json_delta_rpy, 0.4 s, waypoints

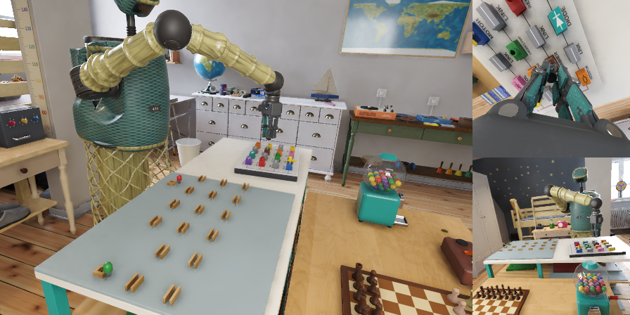R 657 286 119, 1 0 -100, -93 37 -1, 16. Base. Camera 1306 -755 441, -59 73 -34, 77 64 5

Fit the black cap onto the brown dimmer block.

{"arm": {"position": {"x": -3.5, "y": 1.6, "z": -13.1}, "grip": 0.00}, "base": {"forward": -0.1, "left": 0.0, "turn_left": 0.0}}
